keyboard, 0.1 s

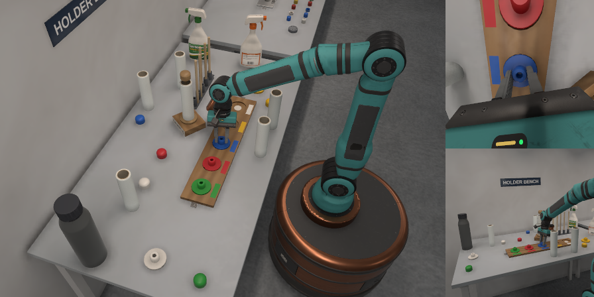R 5 1111 1048, -2 98 -21, -100 0 8, 29. Base. Camera 1145, 1 74 67, 100 -1 0

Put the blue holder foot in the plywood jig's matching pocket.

> z25
